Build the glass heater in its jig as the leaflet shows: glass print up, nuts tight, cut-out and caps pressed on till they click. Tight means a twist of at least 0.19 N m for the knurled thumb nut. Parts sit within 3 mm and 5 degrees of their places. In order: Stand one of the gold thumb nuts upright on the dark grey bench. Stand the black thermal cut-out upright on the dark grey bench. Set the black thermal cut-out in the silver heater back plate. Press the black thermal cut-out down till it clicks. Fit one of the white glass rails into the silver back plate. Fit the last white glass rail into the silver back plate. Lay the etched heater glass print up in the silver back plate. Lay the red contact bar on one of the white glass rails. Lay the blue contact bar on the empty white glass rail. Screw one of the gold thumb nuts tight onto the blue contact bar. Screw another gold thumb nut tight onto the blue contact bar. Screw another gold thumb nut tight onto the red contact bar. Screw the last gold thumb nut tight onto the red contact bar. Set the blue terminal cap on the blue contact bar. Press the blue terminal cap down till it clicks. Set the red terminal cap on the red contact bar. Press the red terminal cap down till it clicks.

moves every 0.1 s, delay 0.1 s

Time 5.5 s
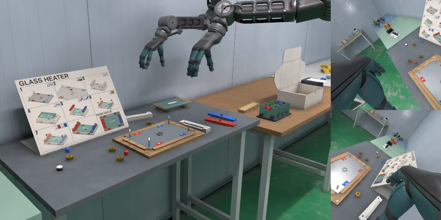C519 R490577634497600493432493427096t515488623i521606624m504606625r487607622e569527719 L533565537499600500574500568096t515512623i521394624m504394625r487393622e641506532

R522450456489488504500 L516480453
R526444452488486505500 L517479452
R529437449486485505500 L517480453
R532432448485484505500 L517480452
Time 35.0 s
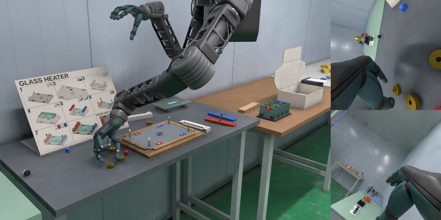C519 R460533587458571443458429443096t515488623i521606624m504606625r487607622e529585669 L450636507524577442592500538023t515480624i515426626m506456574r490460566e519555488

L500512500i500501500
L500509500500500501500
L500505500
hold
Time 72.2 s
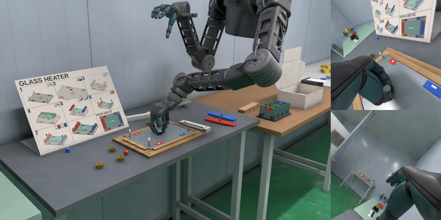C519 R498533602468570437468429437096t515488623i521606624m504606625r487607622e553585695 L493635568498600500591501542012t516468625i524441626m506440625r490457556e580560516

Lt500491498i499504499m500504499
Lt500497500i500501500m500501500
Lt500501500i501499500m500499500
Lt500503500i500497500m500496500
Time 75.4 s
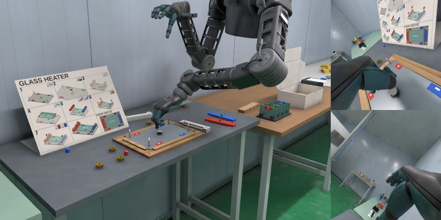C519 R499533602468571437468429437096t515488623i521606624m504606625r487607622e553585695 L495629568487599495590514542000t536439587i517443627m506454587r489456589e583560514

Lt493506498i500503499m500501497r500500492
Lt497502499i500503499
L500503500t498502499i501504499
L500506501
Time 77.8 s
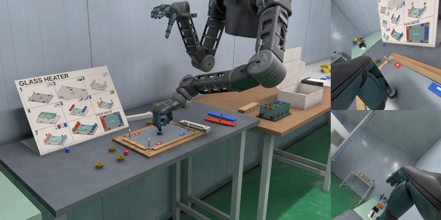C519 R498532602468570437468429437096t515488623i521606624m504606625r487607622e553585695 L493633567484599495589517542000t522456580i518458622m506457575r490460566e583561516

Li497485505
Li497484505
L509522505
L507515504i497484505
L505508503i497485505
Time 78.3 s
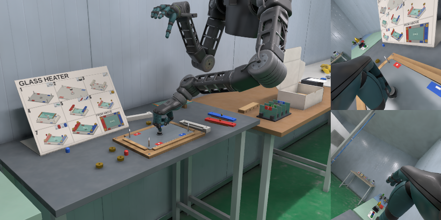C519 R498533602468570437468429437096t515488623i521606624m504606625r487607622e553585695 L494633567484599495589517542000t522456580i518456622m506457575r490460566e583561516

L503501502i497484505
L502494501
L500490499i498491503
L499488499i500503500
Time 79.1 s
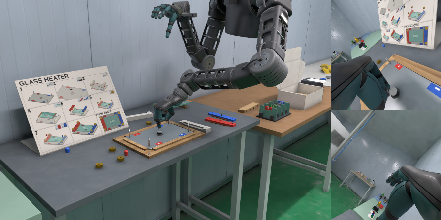C519 R499532602468570437468429437096t515488623i521606624m504606625r487607622e553585695 L495629568487599495590514541000t522456580i516447626m506457575r490460566e584560514

Li501504499
Lt499500508i500495502m500500504
Lt497508529i500474504m499496521
Lt495532542i502459502m499475542
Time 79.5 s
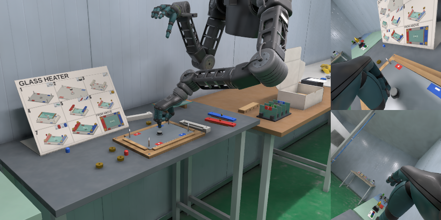C519 R499533602468570437468429437096t515488623i521606624m504606625r487607622e553585695 L495629568487599495590514542000t521456585i517446626m506457578r490460566e584560514

Lt495551533i506455498m500451543
Lt497545514m501443526
Lt499528500i505480496m501464508
Lm501482501
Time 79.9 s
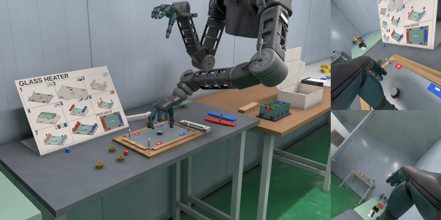C519 R499533602468571437468429437096t515488623i521606624m504606625r487607622e553585695 L495629568487599495590514542088t516505625i522399626m506404625r490460566e584560514

hold
Lm500496500
hold
L500499500500501500500t500495501i500505500m500505499
L501493501500507500500t500489501i500512500m500512499e500491491
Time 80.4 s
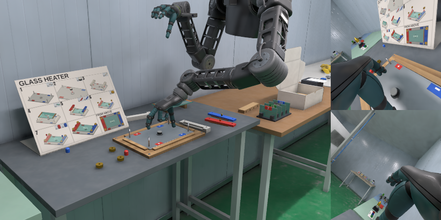C519 R499533602468571437468429437096t515488623i521606624m504606625r487607622e553585695 L495629568487599495590514541096t515512623i524396625m506394626r490460566e584560514

L503485502500514501500t499485501i500510500m500512500e504483484
L509479505499525501500t499487500i500506498m500513500e510474477
L515477511498536501500t500488500i500508499m500513500e514467474
L521481516498546500500t500487500i500511500m500512500e515462473
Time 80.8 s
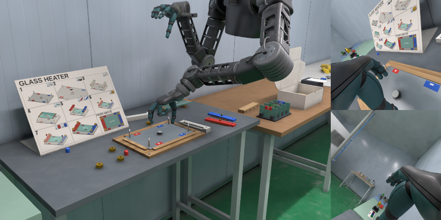C519 R498532602468570437468429437096t515488623i521606624m504606625r487607622e553585695 L497622569485599497597516517071t515495624i524409625m506410625r490460566e585554509

L524486519498551500500t500494500i500512500m500510500e511460476
L522492518498548500500t500496500i500505500m500505500
L519495516498543500500t500497500i500503500m500503500
L516497514498538499500t501490499i500505500m500504499r500500499
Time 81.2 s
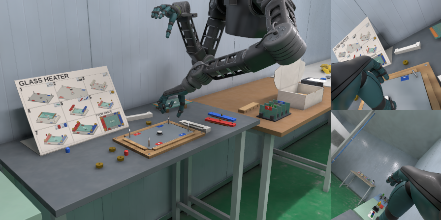C519 R499533602468570437468429437096t515488623i521606624m504606625r487607622e553585695 L506617577484599503587515452051t515487624i524421625m506421625r490460566e589539500

L512498510499530499500t500498500i500501500m500501500r500499500
L508499508499523499500t501489498i499506499m500506499r500500499
L507501507499520499500t499504500i500498500m500499501r500500501
L507500507499519499500i500498500
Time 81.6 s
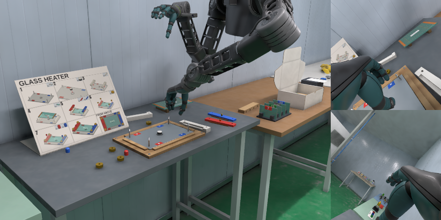C519 R499533602468570437468429437096t515488623i521606624m504606625r487607622e553585695 L511617581487599507561513422037t516478624i523425625m506425624r490460565e583529497

L507500507499519499500e469473505
L508500506498519499500e473477506
L508501506498520499500e482488505
L509501508498520499500e493505504
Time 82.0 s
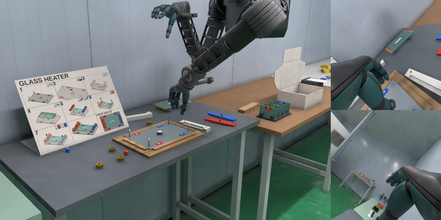C519 R498533602468570437468429437096t515488623i521606624m504606625r487607622e553585695 L515617583490599507538511408047t515484624i523422625m506423625r490460566e571519499

L509501509498521499500e500514502
L510501509498521499500e501518503
L509501508498522499500
L514503512497531499500
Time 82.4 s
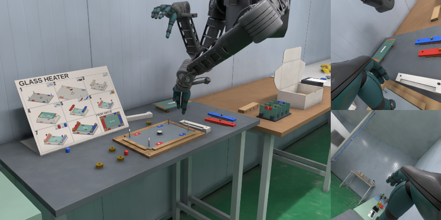C519 R499533602468571437468429437096t515488623i521606624m504606625r487607622e553585695 L518617586493600507510507401047t515484624i523422625m506423626r490460566e570522500

L521507519496544498500
L523513521495547497500e460512527
L520517519495542497500e459511531
L513518512496530498500e469511527
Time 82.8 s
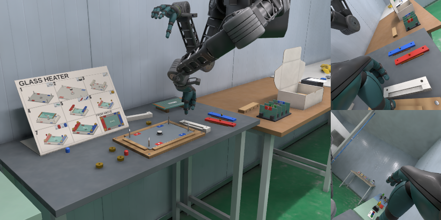C519 R498533603468571437468429437096t515488623i521606624m504606625r487607622e553585695 L527621593499600503454502411047t515484624i523422625m506423626r490460566e559527507

L507517506497519498500e480510520
L503511501498510499500
hold
L500501500
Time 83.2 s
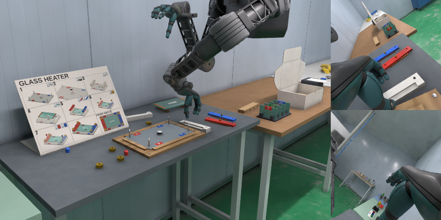C519 R498533602468571437468429437096t515488623i521606624m504606625r487607622e553585695 L530627596501600499433500426047t515484624i523422625m506423626r490460566e550531516

hold
hold
hold
L505503502
L509506504501500501500
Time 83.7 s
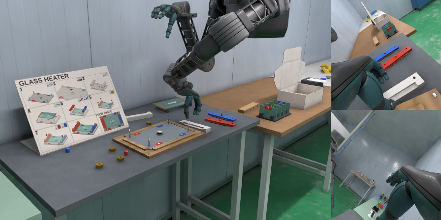C519 R499533602468570437468429437096t515488623i521606624m504606625r487607622e553585695 L530627596501600499433500425047t515484624i523422625m506423626r490460566e550531516

L513510506
L513512506501500501500
L511515505
L507516503
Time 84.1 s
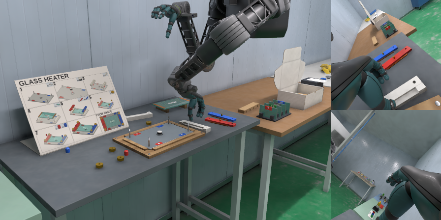C519 R499533602468571437468429437096t515488623i521606624m504606625r487607622e553585695 L534631598500600501433500425047t515484624i523422625m506423626r490460566e551533516

L503516501
L501513501
L502507503e497502504
L506502507
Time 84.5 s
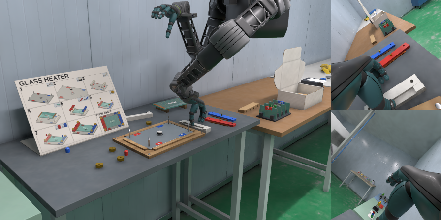C519 R499533602468571437468429437096t515488623i521606624m504606625r487607622e553585695 L536637599500600501433500425047t515484624i523422625m506423626r490460566e551537518

L507500508
L508501508t501499500
L505500505
L502500502
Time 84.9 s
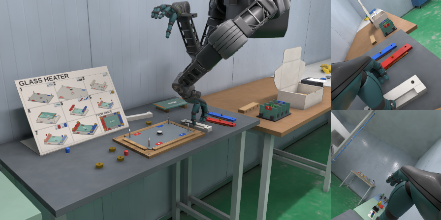C519 R498533602468570437468429437096t515488623i521606624m504606625r487607622e553585695 L539637602500600501433500425048t515486624i523422625m506423626r490460566e550537519

L497499497t500498501
L494497493
L492496490t500499500
L492497491
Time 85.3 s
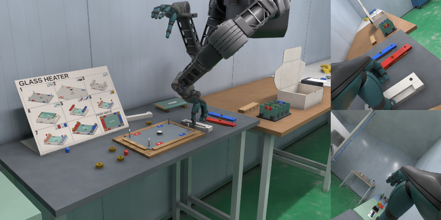C519 R499533602468571437468429437096t515488623i521606624m504606625r487607622e553585695 L537636600500600501433500426046t515484625i523422625m506423626r490460566e550537519

L495498495t500500499
L498499498t500501500
hold
hold
L500505500500499501500
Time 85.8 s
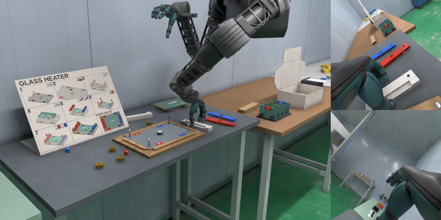C519 R499533602468571437468429437096t515488623i521606624m504606625r487607622e553585695 L536636598500600501433500425047t515484624i523422625m506423626r490460566e551536517

L500510500
L500512499
L500509500500499500500
L499505500
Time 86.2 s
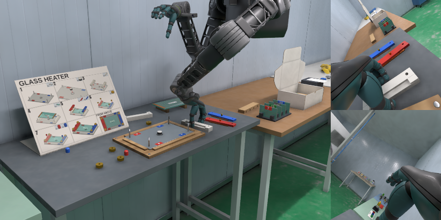C519 R499533602468571437468429437096t515488623i521606624m504606625r487607622e553585695 L536639598499600501434500425047t515484624i523422625m506423626r490460566e551538518

L500502500
hold
hold
Lt500495500i500505500m500505500
hold
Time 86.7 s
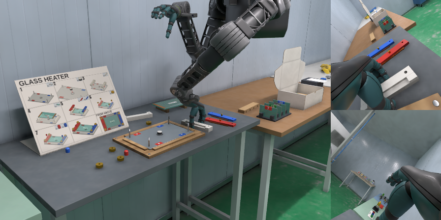C519 R499533602468571437468429437096t515488623i521606624m504606625r487607622e553585695 L535640598499600501435500424047t515484624i523422625m506423626r490460566e552539518

Lt500495500m500505500
Lt500496500i500504500m500505500
Lt500496500i500504500m500505500
Lt500496500i500504500m500506500
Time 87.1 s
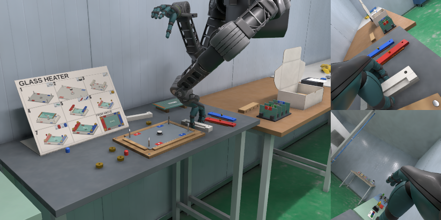C519 R499533602468571437468429437096t515488623i521606624m504606625r487607622e553585695 L535640598499600501435500424034t515478625i523428625m506429626r490460566e552539518

Lt500499500i500504500m500501500
Lt500500499i500504500
Lt500497499i500499500m500502499
Lt501488498i500503499m500506498r500500498
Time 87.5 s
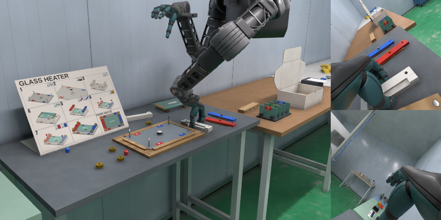C519 R499533602468571437468429437096t515488623i521606624m504606625r487607622e553585695 L535640598499600501435500424032t515479624i524432625m506431626r490460566e552539518

Lt501480496i499506498m500510497r500500497
Lt502477494i499510498m500512496r500500497
Lt501478494r500500497
Lr500500497
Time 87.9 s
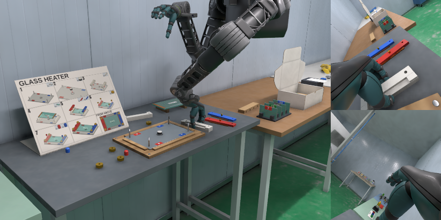C519 R499533602468571437468429437096t515488623i521606624m504606625r487607622e553585695 L535640598499600501435500424029t516476624i524432625m507432626r490460563e552539518

L500498500i499510497r500500497
L500496500r500500497
L500490500e497492498
L500484500500499500500t502478494r500499497
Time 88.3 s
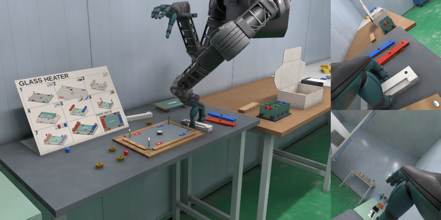C519 R499533602468571437468429437096t515488623i521606624m504606625r487607622e553585695 L535639598499600501435500424028t515476624i524432625m507432626r490460560e552539518

L497475498500493500500
L495466496500483500500
L487461489499471500500r500499499
L476462481500459500500e530471469
